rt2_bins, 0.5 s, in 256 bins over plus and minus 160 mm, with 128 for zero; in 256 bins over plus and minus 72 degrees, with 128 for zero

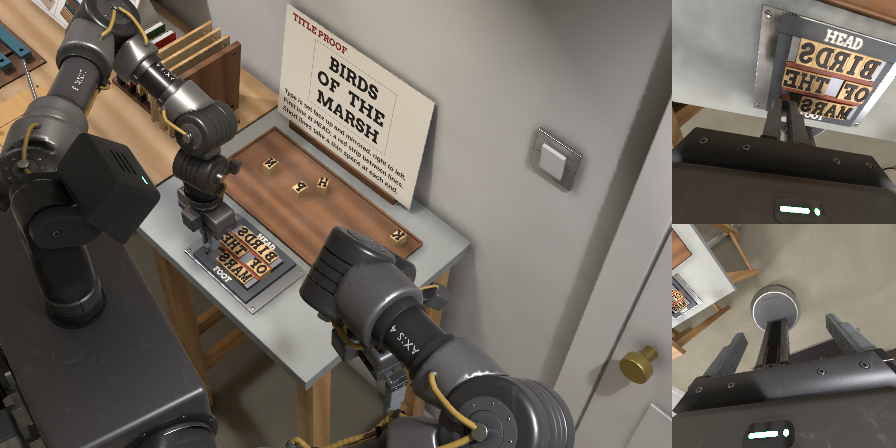R 343 -177 1259, 0 0 -100, 0 -100 0, 110. L 355 365 903, 0 0 -100, 22 -97 0, 9. Camera -18 -676 2347, 33 52 -79, 86 -51 1

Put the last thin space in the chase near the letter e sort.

0 128 128 128 128 128 128 0 131 129 121 128 128 128 255
